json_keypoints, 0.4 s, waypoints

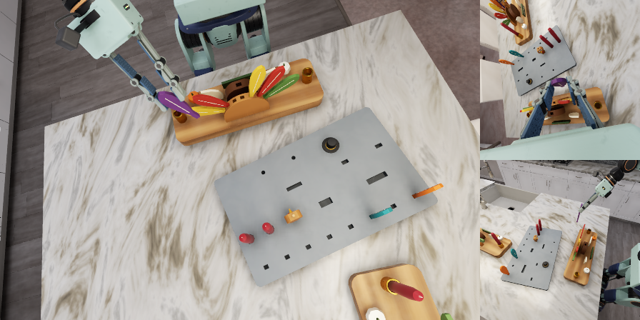R 493 -94 276, 48 31 -82, 9 -95 -31, 33. Camera 811 76 700, -33 -11 -94, 16 97 -17
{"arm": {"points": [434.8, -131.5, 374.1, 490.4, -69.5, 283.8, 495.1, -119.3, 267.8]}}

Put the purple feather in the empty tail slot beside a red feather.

{"arm": {"points": [383.2, -74.8, 339.3, 437.8, -12.4, 249.4, 441.5, -56.7, 233.3]}}
